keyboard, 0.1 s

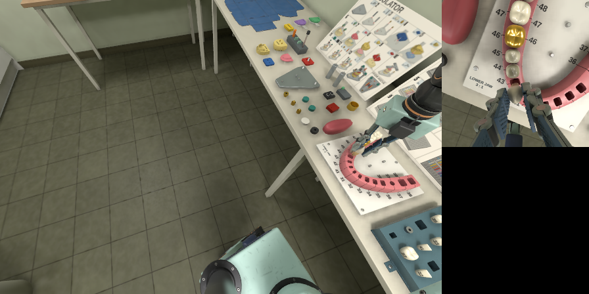R 453 502 281, 0 100 0, 84 0 -54, 21. Base. Camera 614, 0 87 49, 100 0 0

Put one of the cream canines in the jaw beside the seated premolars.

> f10 x6
